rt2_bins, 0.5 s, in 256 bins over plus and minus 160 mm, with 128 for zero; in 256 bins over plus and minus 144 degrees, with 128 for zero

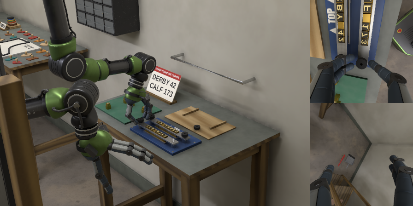R 361 -231 229, 67 -2 -74, 74 -2 67, 126, tips 0 -75 146, 12 74 147, -12 74 147. L 306 459 49, 13 12 -98, -74 -65 -18, 32, tips 0 26 146, 12 -24 146, -12 -24 146. Base. Camera 548 -1250 888, -10 91 -41, 100 9 -4

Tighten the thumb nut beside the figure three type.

0 128 128 128 128 128 128 0 128 128 128 128 128 128 128 128 128 129 129 127 122 134 182 189 128 128 128 128 128 128 128 128 128 128 128 128
